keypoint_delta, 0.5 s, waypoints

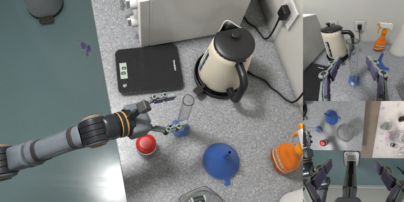R 94 619 -18, 0 100 0, 21 0 -98, 106. L 73 851 304, 87 34 35, 37 0 -93, 68. Camera 1060, 1 93 36, 100 -1 0

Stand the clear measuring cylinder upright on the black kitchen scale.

R501500500498500505500500496 L526509511495500515507500485
